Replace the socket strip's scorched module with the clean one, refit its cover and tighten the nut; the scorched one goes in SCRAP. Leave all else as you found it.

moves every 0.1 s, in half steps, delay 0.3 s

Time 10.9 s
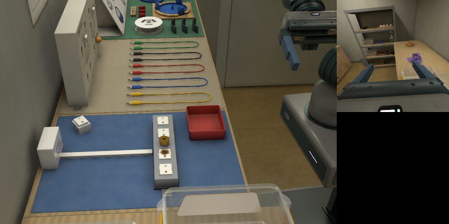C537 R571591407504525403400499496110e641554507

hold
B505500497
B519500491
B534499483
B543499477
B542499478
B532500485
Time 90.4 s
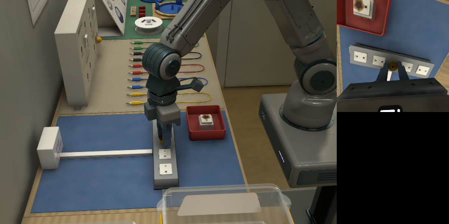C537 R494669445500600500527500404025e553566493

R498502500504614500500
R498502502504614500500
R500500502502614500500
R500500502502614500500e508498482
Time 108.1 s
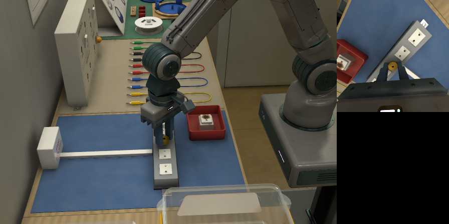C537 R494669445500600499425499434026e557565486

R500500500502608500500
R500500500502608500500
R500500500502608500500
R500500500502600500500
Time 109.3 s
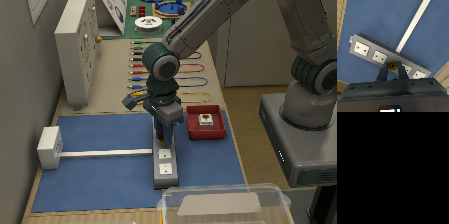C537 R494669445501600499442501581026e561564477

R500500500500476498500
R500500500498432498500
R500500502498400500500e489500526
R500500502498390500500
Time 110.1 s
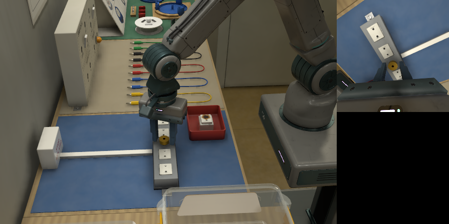C537 R494669445500600500403500522037e559564480

R500500500498390500500
R500500498498388500500
R500500500498388500500e485506528
R500500502500390498500
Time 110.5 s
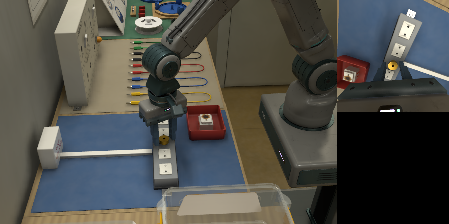C537 R494669445500600500417500444037e557565484

R500500502500390498500
R500500500498388500500
R500500500498388500500
R500500500498388500500e481510532
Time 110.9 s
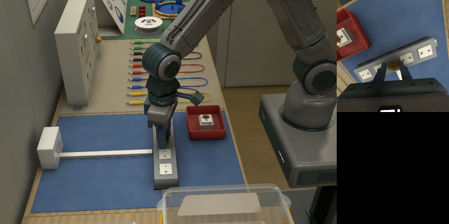C537 R494669445500600500494500400037e554566491

R500500500500390498500
R500500502500390498500
R500500500498388500500
R500500500498388500500
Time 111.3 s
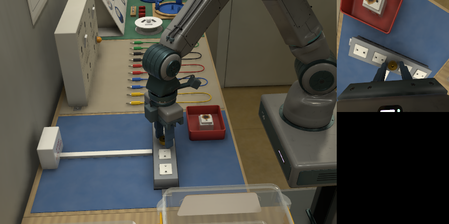C537 R494669445500600500569500428037e550568497

R500500500498390500500e477520535
R500500500498390500500
R500500500498388500500
R500500500500388500500
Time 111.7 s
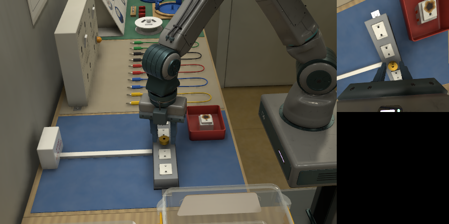C537 R494669445500600500600500491037e548570501

R500500500500390500500
R500500500498390500500e473532537
R500500500498388500500
R500502500498388500500
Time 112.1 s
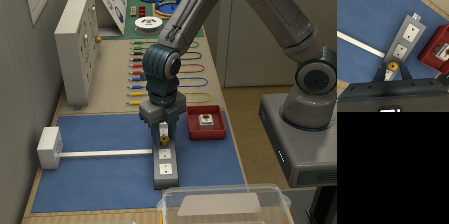C537 R494669445500600500568500574037e541576510

R500500500500388500500
R500500500500390500500e471542531
R500500500498390500500
R500502500498390500500
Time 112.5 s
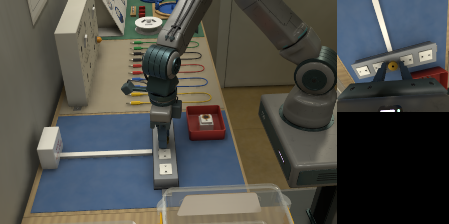C537 R494669445500600500502500600037e537581516

R500500500500412500500
R500500500500456500500
hold
hold
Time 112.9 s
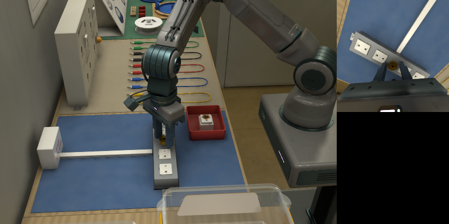C537 R494669446500600500426500567037e531591523

hold
R500500500500500500463
hold
hold
hold
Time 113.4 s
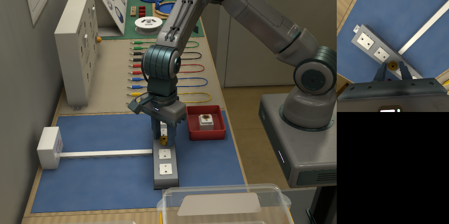C537 R494669446500600500423500563037e530592524

R500500500500524500500
R500500500500566500500e512478488
R500500500502598500500
R500500500502608500500
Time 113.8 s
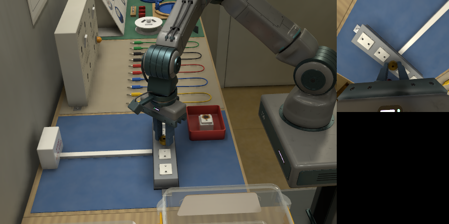C537 R494669445500600500423500563025e530592524

R500500500502608500500
R500500500502608500500
R500500500502608500500e523468471
R500500500502608498500
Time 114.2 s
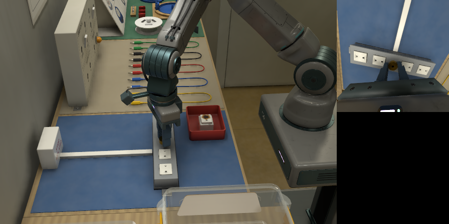C537 R494669445500600500473500596025e534585520

R500500500502608498500
R500500500504608500500
R500500500504608500500
R500500500502608498500
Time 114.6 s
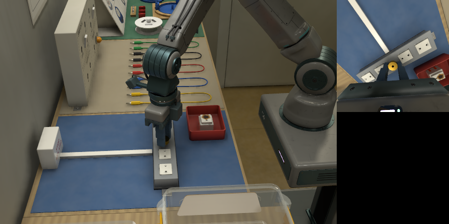C537 R494669445500600499558501581025e541576512

R500500500502608498500e517484468
R500500500502606498500
R500500500502606498500
R500500500502608498500
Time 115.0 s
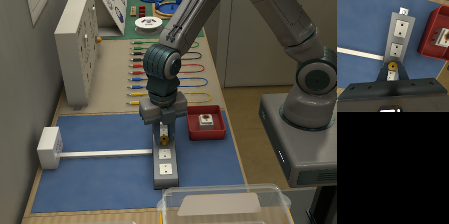C537 R494669445500600499599501515025e546571504

R500500500502608498500
R500500500502608500500
R500500500502608500500e513492476
R500500500502608500500
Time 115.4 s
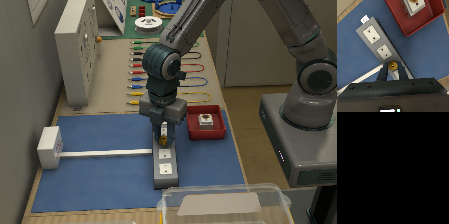C537 R494669445500600500586500449025e549569499

R500500500502608500500
R500500500502608500500
R500500500504608500500
R500500500504608500500
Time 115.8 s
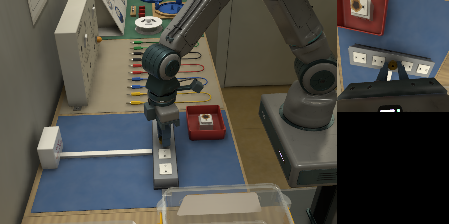C537 R494669445500600499524499403025e552566493

R500500500504608500500
R500500500502608500500
R500500500502602500500e506500482
R500500500502592500500
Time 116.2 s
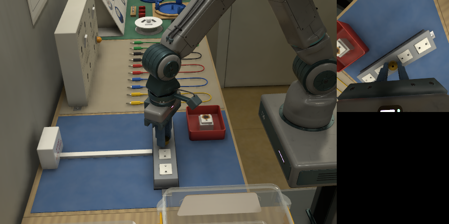C537 R494669445500600499447499415025e556565488

R500500500502580500500
R500500500502568500500
R500500500502562500500
R500500500502560500500
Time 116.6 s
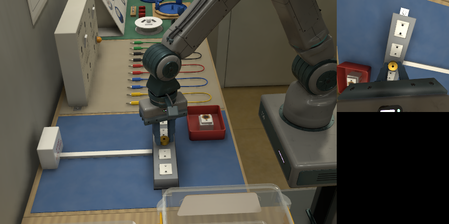C537 R494669445500600499404499472025e558564484

R500500500500548500500
R500500500500526500500
R500500502500510500500
hold
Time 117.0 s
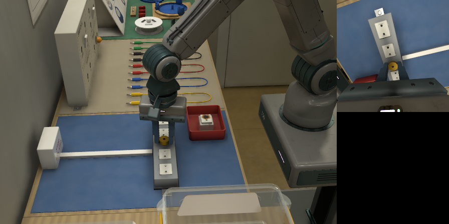C537 R494669445500600500402500521026e559564480

hold
hold
R500500500500502500516
hold
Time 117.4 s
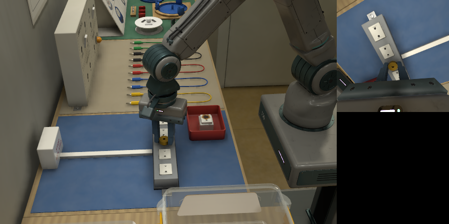C537 R494669445500600500404500528026e559564480

hold
hold
R500498500
R500490500
R500476500498498502500
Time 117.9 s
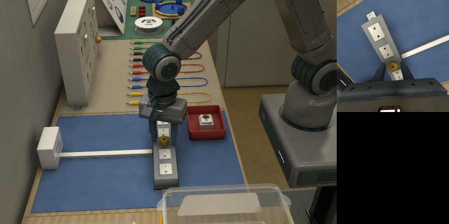C537 R494669445500600500404500528042e559564480

R498458500494492512500
R496442500489484526540
R502434500489478534540
R512432504489474534540
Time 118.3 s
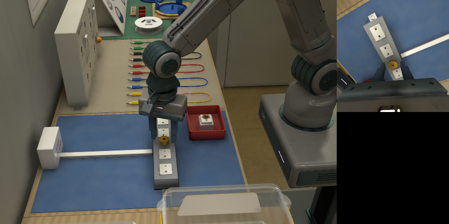C537 R494666445498600499404499527042e560564480

R522438510491472534528
R530442515493472536500
R534448515495472538500
R534452517495474538500
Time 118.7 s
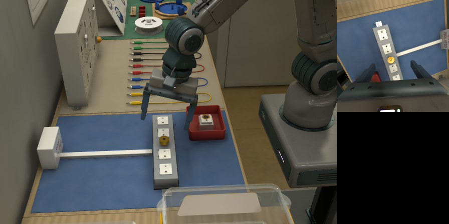C537 R496651446473596488404474510110e581555488

R526462513493480536500
R516472506491488532500
R506486502496494520500
hold
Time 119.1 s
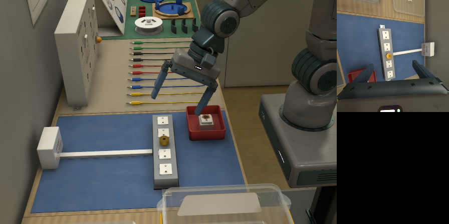C537 R502642449453586479413451495110e598552493

hold
hold
hold
hold
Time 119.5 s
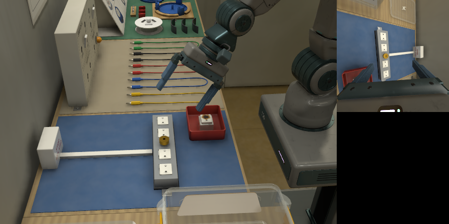C537 R504639450444579474420441493110e607552496

hold
hold
hold
hold
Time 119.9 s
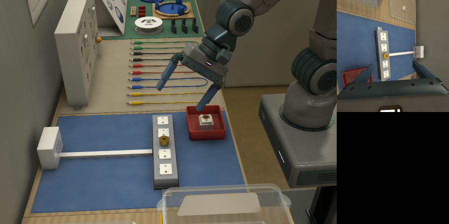C537 R504639450444579474419441493110e607552496

hold
hold
hold
hold
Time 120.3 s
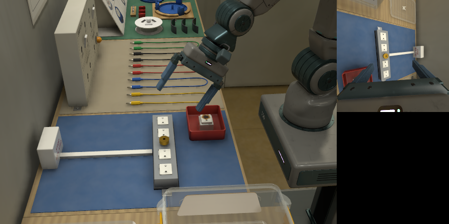C537 R504639450444579474419441493110e606552496

done
